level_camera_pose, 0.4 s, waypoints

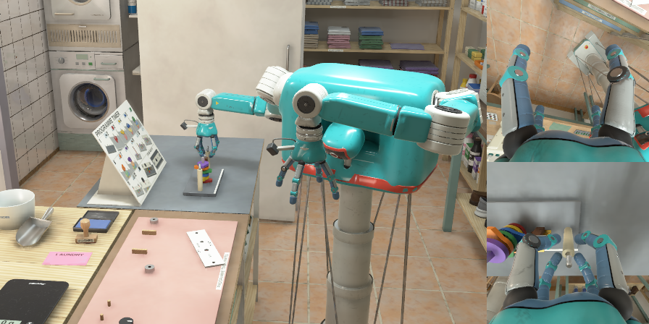R -137 811 2233, 0 100 0, 77 0 63, 33, tips 0 -23 123, 23 0 123, 0 24 122, -23 0 123. L 151 572 1333, 0 100 0, -86 0 51, 126, tips 0 73 123, 73 0 123, 0 -73 123, -73 0 123. Base. Camera 902, 0 35 93, 100 0 0
R466703808500600500577500563033t500500500i500500500m500500500r500500500 L538643583500600500414500551126t500500500i500500500m500500500r500500500 B500500500

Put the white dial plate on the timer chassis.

R466691803500600500577500563034i501500501m500501500r499500500 B499500500
